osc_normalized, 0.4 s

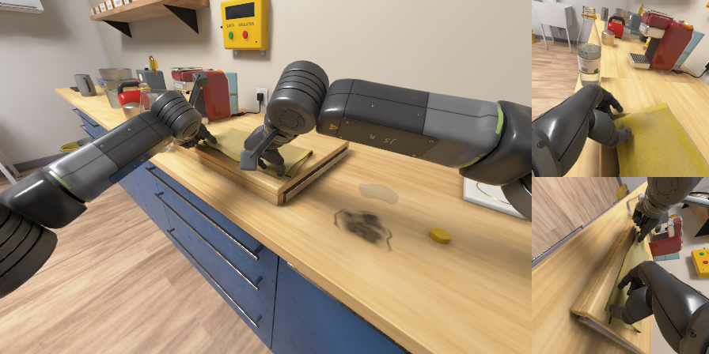R 640 -49 65, 34 -33 -88, 70 71 0, 20, tips 15 22 124, 15 71 125, 6 43 75, -10 40 66, -21 39 60. L 823 131 70, 60 -44 -67, -59 -81 0, 20, tips 15 -22 124, 15 -71 125, 6 -44 74, -10 -41 66, -22 -39 60. Head -4 16. Camera 232 -6 296, 85 -7 -53, -7 -100 2

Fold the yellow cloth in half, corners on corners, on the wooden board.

[0.000, 0.000, 0.000, 0.000, 0.000, 0.000, 0.74, -0.011, 0.037, -0.002, 0.000, -0.035, -0.003, 0.000, 0.000, 0.000, 0.000, 0.000, 0.000, 0.000, 0.000, 0.000, 0.000, 0.000, 0.000, 0.000, 0.000, 0.000, 0.78, 0.002, -0.042, -0.003, 0.003, 0.055, -0.002, 0.000, 0.000, 0.000, 0.000, 0.000, 0.000, 0.000, 0.000, 0.000, 0.000, 0.000]
